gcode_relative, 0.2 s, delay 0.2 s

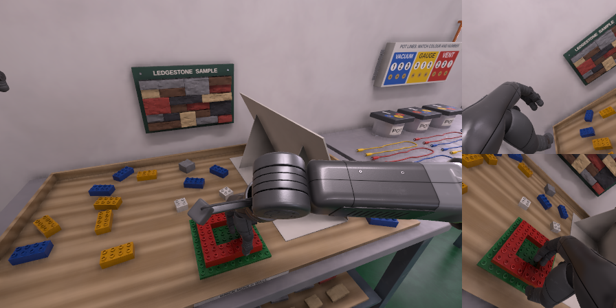R 466 -1 67, -5 -3 -100, 93 36 -5, 44, tips 16 17 124, 24 76 125, 7 76 125, -10 41 59, -22 41 52. L 448 366 360, 49 18 -85, -80 -30 -53, 50, tips 15 -14 124, 23 -80 126, 6 -80 126, -10 -40 66, -22 -40 59. Base. Camera 174 6 428, 88 4 -48, 4 -100 -1

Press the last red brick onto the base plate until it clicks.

T1 G91 G1 X-2.5 Y-3.1 Z-15.2 A0.0 B0.0 C0.0 S49.6
T1 M100 (ring) 0.0 0.0 1.1
T1 M100 (little) 0.7 -0.9 1.9
T2 G91 G1 X-0.3 Y-0.7 Z0.3 A0.0 B0.0 C0.0 S50.1
